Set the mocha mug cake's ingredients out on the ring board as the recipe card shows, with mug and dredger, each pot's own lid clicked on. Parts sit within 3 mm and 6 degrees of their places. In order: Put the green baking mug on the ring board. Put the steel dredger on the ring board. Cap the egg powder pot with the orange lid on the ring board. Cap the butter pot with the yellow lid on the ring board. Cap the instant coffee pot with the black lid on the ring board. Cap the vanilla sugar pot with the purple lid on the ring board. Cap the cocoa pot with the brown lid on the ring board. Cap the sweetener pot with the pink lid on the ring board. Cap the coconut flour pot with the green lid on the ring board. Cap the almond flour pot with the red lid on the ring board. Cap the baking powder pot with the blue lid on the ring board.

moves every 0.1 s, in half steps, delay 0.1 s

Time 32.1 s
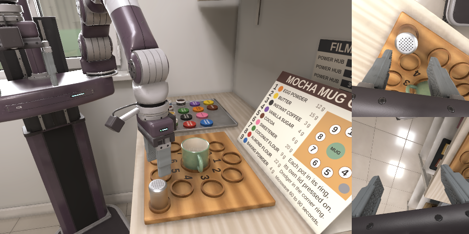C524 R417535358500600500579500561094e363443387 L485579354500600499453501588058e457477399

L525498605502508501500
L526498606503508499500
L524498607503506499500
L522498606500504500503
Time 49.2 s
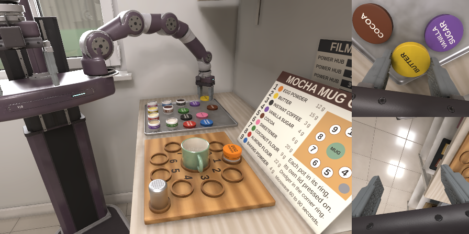C524 R417535359500600500579500561094e363443387 L532601527505600506423500564058e484499494

L407472461499506502500
L407486461
L407492463499504502500
L405494462499504502500
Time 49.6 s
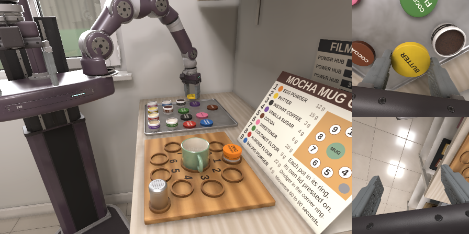C524 R417535359500600500579500561094e363443387 L512597519506600506426500567058e476484492

L404496459499504502500
L404496459499504502500
L406496460
L406498460
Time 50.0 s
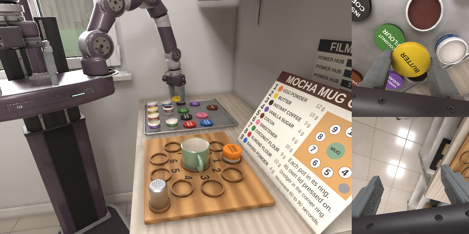C524 R417535359500600500579500561094e363443387 L491597510506600505428501569058e467476490

L406498460
L406498460499498502500
L409498462499496502500
Re500502500 L425498470500496500500e479488514
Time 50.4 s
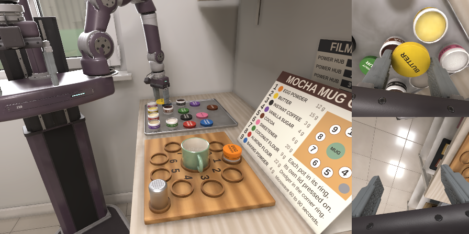C524 R417535359500600500579500561094e363443387 L471597502505600505427500568058e458472489

L444498478500496500500e489492517
L470498489e494496508
Le500498500
hold
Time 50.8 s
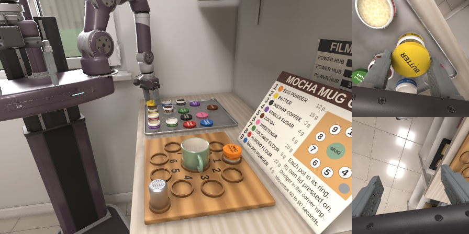C524 R417535359500600500579500561094e363443387 L464597499505600505425500567058e457471491

hold
L498516499
L496534498
L497534496
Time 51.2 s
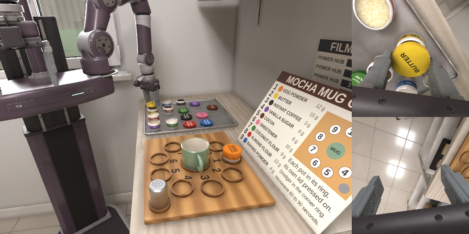C524 R417535359500600500579500561094e363443387 L464601499505600505425500567058e459475493

L499524497
L497518496
L498516499
hold
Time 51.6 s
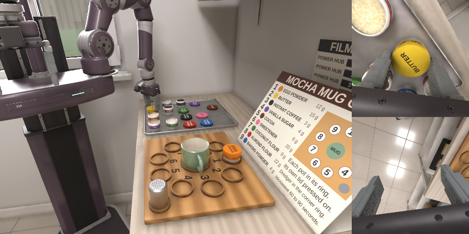C524 R417535359500600500579500561094e363443387 L464604499505600505425501567058e460478495

L496512498
hold
hold
L500476496
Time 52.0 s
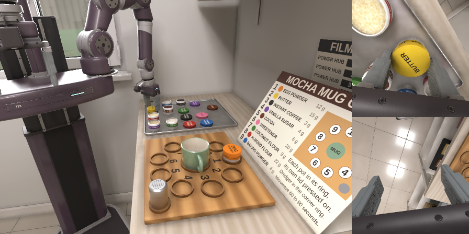C524 R417535359500600500579500561094e363443387 L464604499506600505425501567058e460478495

L503436490499504502500
Re500502500 L514408478500512500500e477414443
Re500504500 L521404459500520500500e485412434
L529420443500530500500e483432424
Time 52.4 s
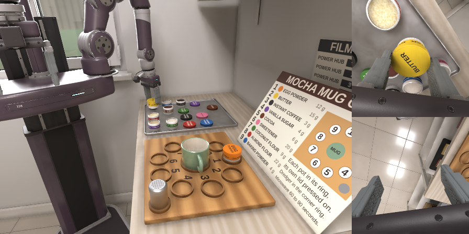C524 R417535359500600500579500561094e363443387 L467588494505600505431500573058e456462484

L537440433500536500500e481454418
L539460428500538500500e491472430
L538474425499538502500
L538484425497538501500
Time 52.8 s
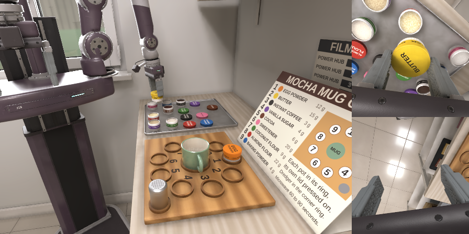C524 R417535359500600500579500561094e363444387 L475578480506600504454499589058e454455469

L540492426498538499500
L538496425498538499500
L540496422498538499500
L542496418498538499500
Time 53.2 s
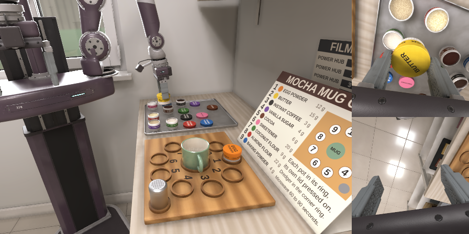C524 R417535359500600500579500561094e363444387 L484578464507600502481499598058e458455459

L544498415498538499500
L547498409498538499500
L549498406498538499500
L551498400498536499500
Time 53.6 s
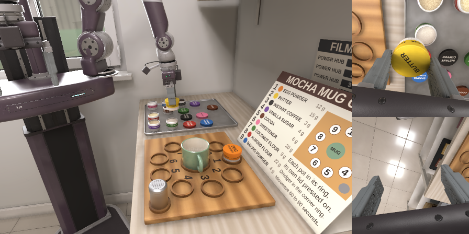C524 R417535359500600500579500561094e363444387 L494578446507600501509499600058e463457448

L552498399498534499500
L552496399496532498500
L552496399496528498500
L552496399498524499500
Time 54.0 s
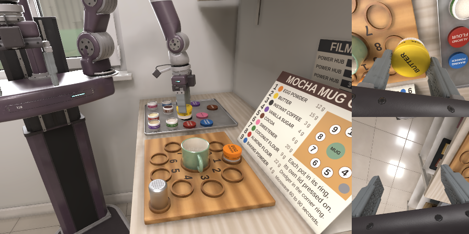C524 R417535359500600500579500561094e363444387 L506578424507600498532499595058e468461437

L551498400498522499500
L553498401498520499500
L553496401498518499500
L551498400496516498500
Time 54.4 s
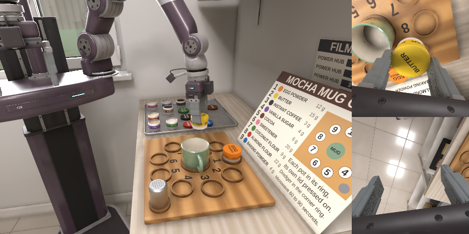C524 R417535358500600500579500561094e363444387 L518578402506600498546499589058e474469425

L551500400496516498500
L552508403498514499500
L551522405498512499500
L544544415498510499500
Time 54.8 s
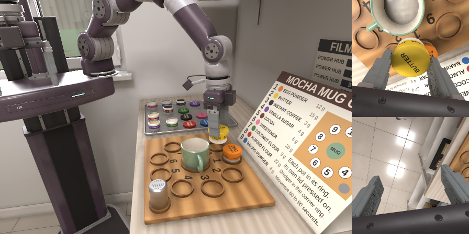C524 R417535358500600500579500561094e363444388 L530580381505600497555500583058e480483414

L536562431499508497500
L522566457497506496500
L507556481
L501530494
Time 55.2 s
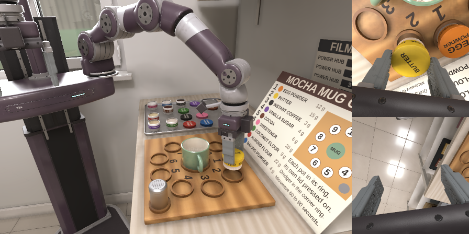C524 R418535358500600500579500561094e362444388 L535594371506600496559500581058e485500408

L498506499
hold
hold
L498510499
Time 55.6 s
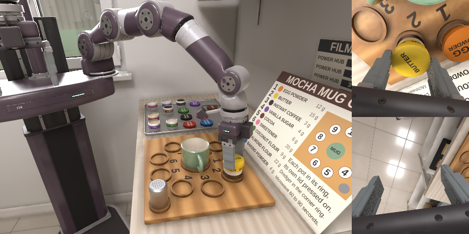C524 R417535359500600500579500561094e363444388 L535596371506600496559500581058e485501408

L498522499
L497522501
L497514501
L497506501
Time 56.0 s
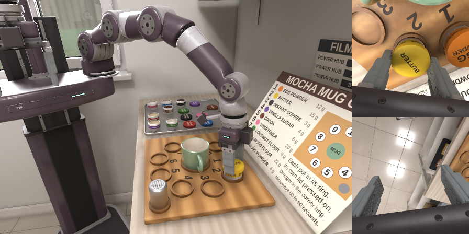C524 R417535358500600500579500561094e363444388 L535600370506600496559500581058e485505407

L497502501
hold
hold
L498498499
hold
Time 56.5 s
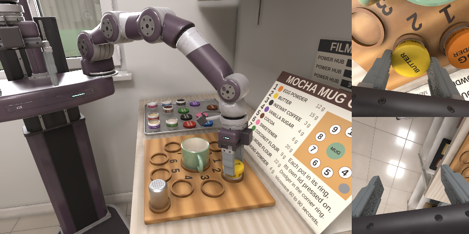C524 R417535358500600500579500561094e363444387 L535600370506600496559500581058e485505407

hold
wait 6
L497498501500500500510
hold
hold
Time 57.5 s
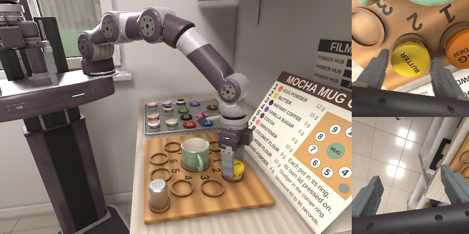C524 R417535358500600500579500561094e363444388 L535600370506600496559500581068e485505407

hold
L497480501
L496454503
L492436520500498500500
L485436551500492500500
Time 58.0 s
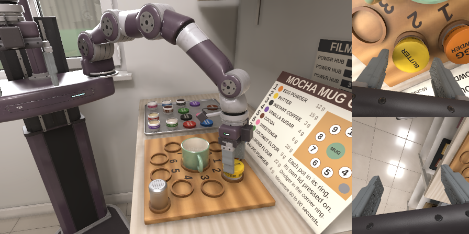C524 R417535358500600500579500561094e363444388 L535594371506600496559500581068e484498409

L478452578500488500500
L475476597500486500500
L473492605502482501500
L472498607502480501500
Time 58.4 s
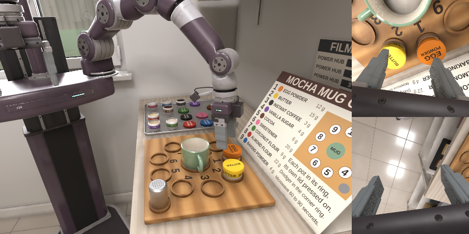C524 R417535359500600500579500561094e363444387 L531586389507600495551500586068e482483419

L472498607502480501500
L471498609502480501500
L468498610502478501500
L468498610502476501500
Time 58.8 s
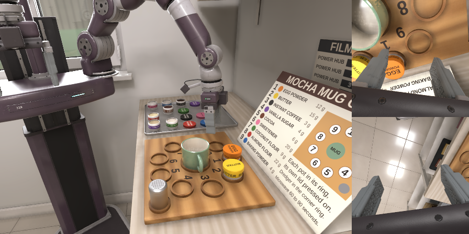C524 R417535358500600500579500561094e363444387 L525586412507600497537500593068e480475431

L472498607502474501500
L472498607502472501500
L469498608502470501500
L468500610502470501500
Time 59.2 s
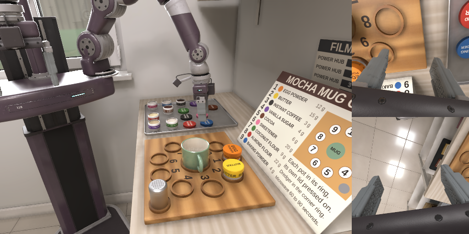C524 R417535359500600500579500561094e363444387 L519586435507600498518501598068e478470444

L468500610502468501500
L469498608502466501500
L469500608502466501500
L471504609502466501500
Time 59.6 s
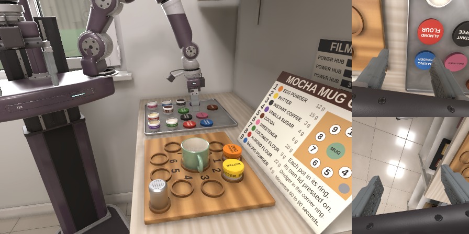C524 R417535359500600500579500561094e363444387 L513586458507600499494501600068e476468458

L471516604502466501500
L472536598502468501500
L477550576503474499500
L484554544503484499500
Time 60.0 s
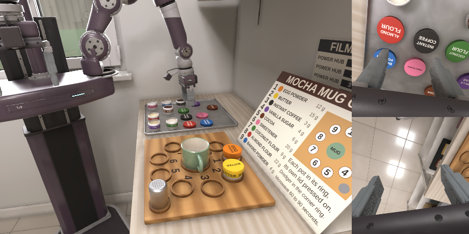C524 R417535359500600500579500561094e363444387 L508592480507600501470501595068e477473471

L493540519
L495518506502498501500
hold
hold
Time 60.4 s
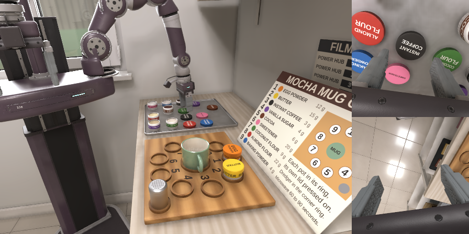C524 R417535359500600500579500561094e363444387 L507599484506600502465500594068e479477474

hold
L498516499
L499534497
L498540499500502500500
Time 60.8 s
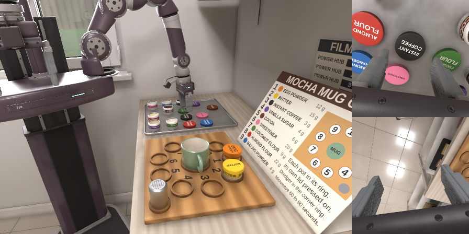C524 R417535359500600500579500561094e363444387 L506602483506600502465500594068e481481474

L498540499
L496536498
L498528499501500498500
L498514499
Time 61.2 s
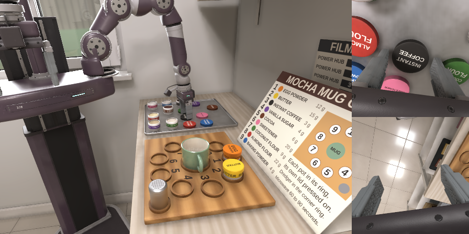C524 R417535359500600500579500561094e363444387 L506610483506600502466500594068e484488475

hold
hold
L498500499500500500460
L498500499500500500460
